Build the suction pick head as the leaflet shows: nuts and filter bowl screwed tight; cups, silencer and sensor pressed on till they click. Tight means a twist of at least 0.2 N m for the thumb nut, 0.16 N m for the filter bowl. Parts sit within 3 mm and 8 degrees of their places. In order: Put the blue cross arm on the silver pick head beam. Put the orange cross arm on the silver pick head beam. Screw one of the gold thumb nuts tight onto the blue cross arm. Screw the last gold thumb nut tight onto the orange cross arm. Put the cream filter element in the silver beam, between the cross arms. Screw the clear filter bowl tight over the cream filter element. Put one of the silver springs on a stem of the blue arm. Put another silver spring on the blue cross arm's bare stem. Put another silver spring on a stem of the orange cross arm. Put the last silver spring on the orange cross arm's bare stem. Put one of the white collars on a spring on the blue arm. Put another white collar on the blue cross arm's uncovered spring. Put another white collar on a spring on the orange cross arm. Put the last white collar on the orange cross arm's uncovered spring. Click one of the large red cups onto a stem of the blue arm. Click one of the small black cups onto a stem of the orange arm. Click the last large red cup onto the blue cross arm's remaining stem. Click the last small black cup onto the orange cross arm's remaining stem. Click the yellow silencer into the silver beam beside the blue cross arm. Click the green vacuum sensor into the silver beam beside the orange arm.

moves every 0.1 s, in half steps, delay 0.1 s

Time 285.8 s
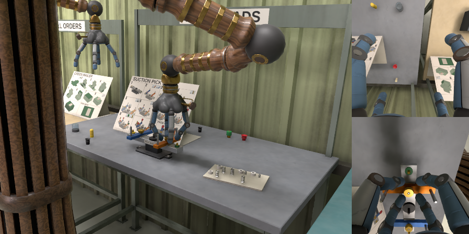C515 R493600554499600500401499488044t500469679i532500679m499532679r468502679e560506478 L394544681500600500401500485196t500610679i610500679m500391679r390500679e299452642

R498502496502472499500r500498500
R499500494502448499500e513466525
R498498496500438500500
R501498497500440500500
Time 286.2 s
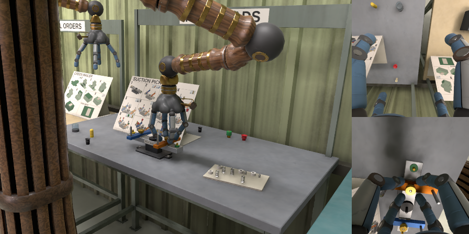C515 R493601554500600500407500462044t500469679i532500679m499532679r469500679e562499483 L394543681500600500401500485196t500610679i610500679m500391679r390500679e299452642

R502500499500464500500
hold
hold
R500498496
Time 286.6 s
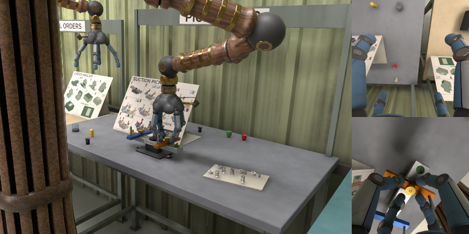C515 R493601555500600500418500442044t500469679i532500679m500532679r469500679e563496486 L394544681500600500401500485196t500610679i610500679m500391679r390500679e299452642

hold
hold
hold
R500500500
